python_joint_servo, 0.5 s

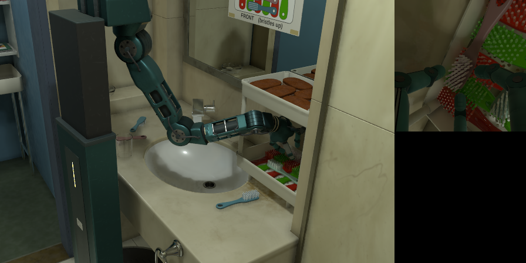R joints 51 24 89 48 -56 133, 530 -363 112, 53 -10 -84, -83 14 -54, 48, tips 0 -33 152, 28 16 152, -28 16 153. Torso joints 664. Base. Camera -636 -1215 855, 57 69 -43, 78 -63 3
arm.servo_j([0.887, 0.413, 1.551, 0.846, -0.979, 2.321])
arm.gripper.move(0.048)
arm.move_thumb(0.000, -0.033, 0.152)
arm.move_index(0.028, 0.016, 0.152)
arm.move_middle(-0.028, 0.016, 0.153)
torso.move(0.664)
base.move(0.000, 0.000, 0.000)

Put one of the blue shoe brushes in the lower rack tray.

arm.servo_j([0.921, 0.410, 1.576, 0.915, -0.995, 2.336])
arm.gripper.move(0.050)
arm.move_thumb(0.000, -0.032, 0.152)
arm.move_index(0.029, 0.016, 0.152)
arm.move_middle(-0.029, 0.016, 0.153)
